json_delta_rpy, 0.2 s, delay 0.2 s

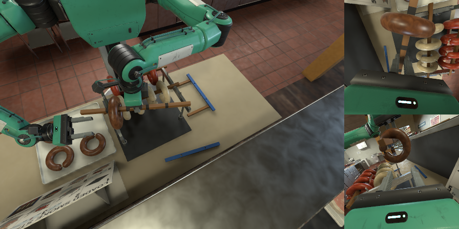R 520 -246 250, 28 96 4, 95 -27 -15, 50. L 570 -59 342, 1 0 -100, -94 33 -1, 13. Base. Camera 885 -121 864, -39 27 -88, 45 89 7

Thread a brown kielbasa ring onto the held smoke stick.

{"right": {"position": {"x": -21.8, "y": -35.7, "z": -25.6}, "rotation": {"roll": -12.0, "pitch": 0.0, "yaw": 5.7}}, "left": {"position": {"x": 0.7, "y": 0.1, "z": 0.1}, "rotation": {"roll": -0.2, "pitch": 0.2, "yaw": 17.9}, "grip": 0.00}}
